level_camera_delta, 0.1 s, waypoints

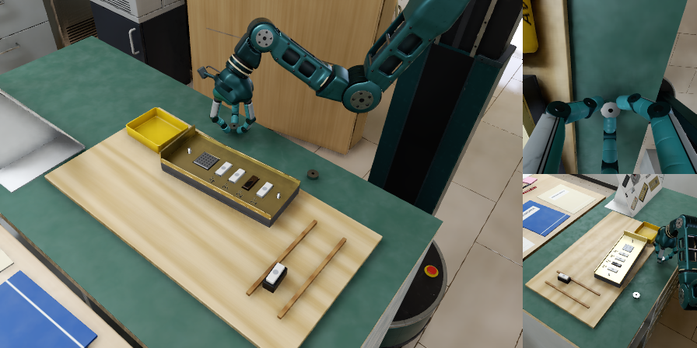R -39 715 892, 1 100 0, 89 -1 45, 20, tips 0 -18 152, 16 10 152, -16 9 152. Base. Camera 1591, 3 70 71, 100 -4 0

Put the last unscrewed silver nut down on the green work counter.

R500512500500499500485t500510495i487492493m514492493 B501500500
